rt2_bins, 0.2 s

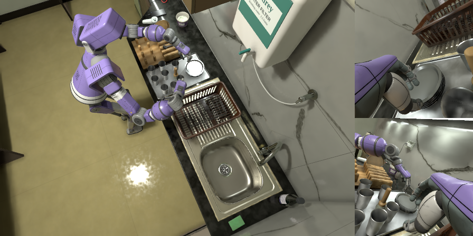R 457 -333 1054, 17 40 -90, 64 65 41, 42, tips 15 18 125, 24 75 125, 7 75 125, -10 40 66. L 621 -76 939, 14 -16 -98, -61 77 -21, 27, tips 15 -25 124, 24 -68 125, 6 -68 125, -10 -40 66. Base. Camera 203 -968 2293, 12 33 -94, 92 -39 -2

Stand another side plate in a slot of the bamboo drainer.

0 128 128 128 128 128 128 143 128 128 128 128 128 128 128 128 128 128 128 128 129 125 126 126 127 129 182 128 128 128 128 128 128 128 128 128 128 128 128 128 128 128
